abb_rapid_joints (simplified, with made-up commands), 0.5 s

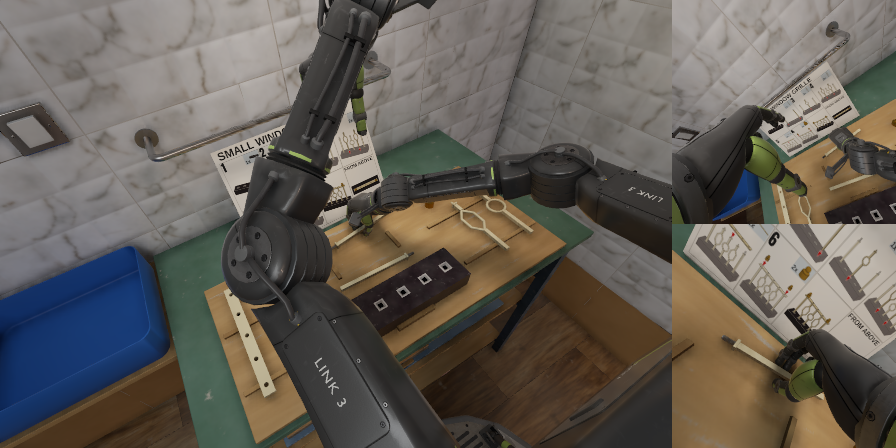R joints 78 10 -104 55 56 -43 58, 660 -35 27, 2 2 -100, 99 14 2, 19, tips 14 28 125, 24 62 125, 6 61 125, -10 40 66, -21 39 60. L joints 100 7 -56 66 52 -104 46, 589 26 432, 0 0 -100, -100 0 0, 96, tips 15 12 123, 24 -105 124, 6 -106 125, -10 -40 67, -21 -39 60. Torso joints 450. Base. Camera 132 265 731, 61 -27 -74, -49 -87 -10
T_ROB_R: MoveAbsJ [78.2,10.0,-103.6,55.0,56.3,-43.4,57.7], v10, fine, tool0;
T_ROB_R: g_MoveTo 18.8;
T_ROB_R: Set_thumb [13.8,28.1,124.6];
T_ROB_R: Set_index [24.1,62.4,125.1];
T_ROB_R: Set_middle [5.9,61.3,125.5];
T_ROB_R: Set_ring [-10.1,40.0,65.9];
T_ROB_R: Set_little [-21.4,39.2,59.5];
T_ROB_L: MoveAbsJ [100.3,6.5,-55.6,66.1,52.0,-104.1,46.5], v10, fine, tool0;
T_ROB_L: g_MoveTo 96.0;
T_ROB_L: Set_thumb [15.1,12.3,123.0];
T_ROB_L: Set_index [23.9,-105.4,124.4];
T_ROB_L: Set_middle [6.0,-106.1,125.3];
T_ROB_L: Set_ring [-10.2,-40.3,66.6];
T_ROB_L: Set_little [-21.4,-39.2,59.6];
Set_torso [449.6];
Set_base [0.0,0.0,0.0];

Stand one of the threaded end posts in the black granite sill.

T_ROB_R: MoveAbsJ [77.9,9.8,-103.8,54.4,56.0,-43.0,57.8], v10, fine, tool0;
T_ROB_R: g_MoveTo 0.0;
T_ROB_R: Set_thumb [14.7,37.5,124.3];
T_ROB_R: Set_index [24.1,53.7,125.2];
T_ROB_R: Set_middle [6.0,59.1,124.9];
T_ROB_R: Set_ring [-10.1,40.0,65.8];
T_ROB_L: MoveAbsJ [100.3,6.4,-55.6,65.7,52.0,-103.9,46.3], v10, fine, tool0;
T_ROB_L: Set_thumb [15.0,12.0,123.1];
T_ROB_L: Set_index [23.6,-105.5,124.3];
T_ROB_L: Set_middle [5.5,-106.2,125.3];
T_ROB_L: Set_ring [-10.2,-40.4,66.4];
T_ROB_L: Set_little [-20.8,-39.4,59.4];
